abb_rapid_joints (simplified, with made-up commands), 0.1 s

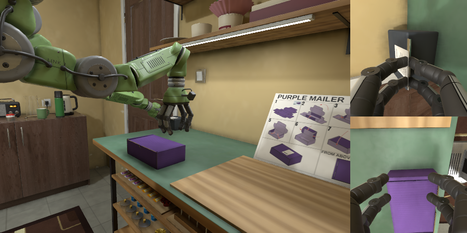R joints -7 -17 83 46 59 -146 -115, 497 -143 980, 0 0 -100, -100 -2 0, 60, tips 18 -38 147, 18 38 146, -18 38 146, -18 -38 147. L joints 17 33 28 16 47 -26 -40, 823 356 925, 87 0 -50, -50 1 -87, 0, tips 18 4 145, 18 -6 146, -18 -5 145, -18 4 145. Torso joints 756. Base. Camera 56 -681 1136, 62 77 -16, 78 -63 1
T_ROB_R: MoveAbsJ [-7.5,-16.9,83.1,45.8,58.5,-145.9,-115.2], v10, fine, tool0;
T_ROB_R: g_MoveTo 59.7;
T_ROB_R: Set_thumb [18.4,-37.7,146.7];
T_ROB_R: Set_index [18.4,37.9,146.4];
T_ROB_R: Set_middle [-18.4,37.8,146.3];
T_ROB_R: Set_ring [-18.4,-38.4,146.8];
T_ROB_L: MoveAbsJ [16.8,32.9,28.2,16.0,46.9,-26.4,-40.1], v10, fine, tool0;
T_ROB_L: g_MoveTo 0.0;
T_ROB_L: Set_thumb [18.3,3.5,145.1];
T_ROB_L: Set_index [18.4,-6.0,145.7];
T_ROB_L: Set_middle [-18.4,-5.4,145.2];
T_ROB_L: Set_ring [-18.4,4.3,144.9];
Set_torso [755.6];
Set_base [0.0,0.0,0.0];

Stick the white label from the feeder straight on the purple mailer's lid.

T_ROB_R: MoveAbsJ [-7.4,-16.6,82.1,46.5,58.4,-145.8,-115.3], v40, fine, tool0;
T_ROB_R: g_MoveTo 60.1;
T_ROB_R: Set_thumb [18.4,-37.9,146.7];
T_ROB_R: Set_index [18.4,38.3,146.4];
T_ROB_R: Set_middle [-18.4,38.1,146.3];
T_ROB_R: Set_ring [-18.4,-38.3,146.8];
T_ROB_L: MoveAbsJ [17.0,28.4,33.1,19.0,43.0,-29.9,-33.9], v200, fine, tool0;
T_ROB_L: g_MoveTo 0.1;
T_ROB_L: Set_thumb [18.3,-23.1,126.1];
T_ROB_L: Set_index [18.4,33.2,115.5];
T_ROB_L: Set_middle [-18.4,32.5,115.3];
T_ROB_L: Set_ring [-18.4,-32.3,116.4];
Set_torso [758.3];
